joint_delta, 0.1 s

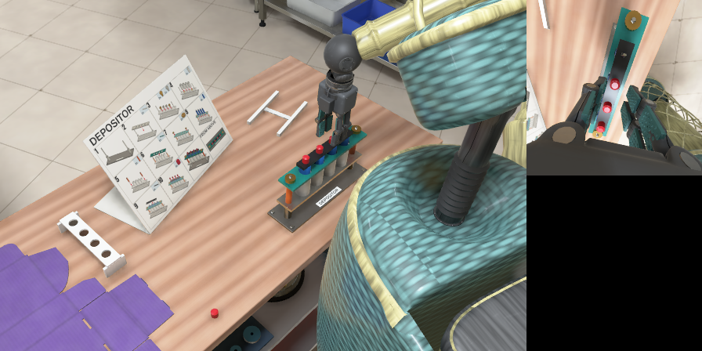R joints 134 42 44 129 -72 -62 -39, 561 -160 223, 1 0 -100, -95 -32 -1, 36. Torso joints 661. Base. Camera -257 457 1106, 62 -32 -72, -45 -90 2

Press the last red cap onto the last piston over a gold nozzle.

R504464530516521506545499 T501 B500500500
